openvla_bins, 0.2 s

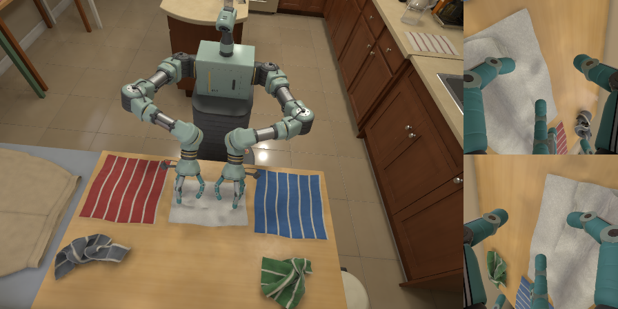R -178 158 968, -11 97 24, 30 -20 93, 79, tips 0 -53 147, 39 22 147, -39 23 147. L -4 175 976, -11 97 24, 28 26 -92, 79, tips 0 53 147, 38 -22 147, -39 -22 147. Base. Camera 1848, 7 -57 -82

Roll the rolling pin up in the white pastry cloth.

129 126 129 127 142 129 109 128 132 128 122 125 128 133 125 128 128 126 129 128 116 125 107 128 124 128 123 131 128 134 131 128 128 128 128
